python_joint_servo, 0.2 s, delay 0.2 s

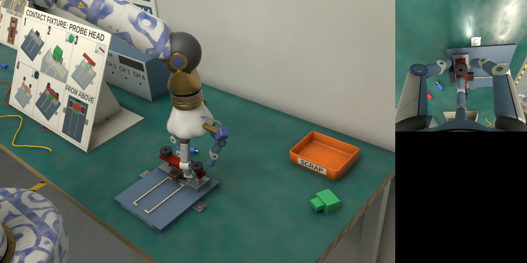R joints -32 51 -57 108 55 53 162, 499 -78 71, -1 0 -100, -82 57 0, 43, tips 0 -30 146, 25 14 147, -25 14 147. Torso joints 526. Base. Camera 8 -615 651, 57 60 -57, 67 -73 -11
arm.servo_j([-0.551, 0.899, -0.988, 1.884, 0.951, 0.926, 2.835])
arm.gripper.move(0.043)
arm.move_thumb(0.000, -0.030, 0.146)
arm.move_index(0.025, 0.014, 0.147)
arm.move_middle(-0.025, 0.014, 0.147)
torso.move(0.526)
base.move(0.000, 0.000, 0.000)

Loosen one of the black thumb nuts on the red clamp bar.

arm.servo_j([-0.551, 0.901, -0.983, 1.889, 0.957, 0.919, 2.832])
arm.gripper.move(0.032)
arm.move_thumb(0.000, -0.026, 0.147)
arm.move_index(0.020, 0.011, 0.147)
arm.move_middle(-0.020, 0.011, 0.147)
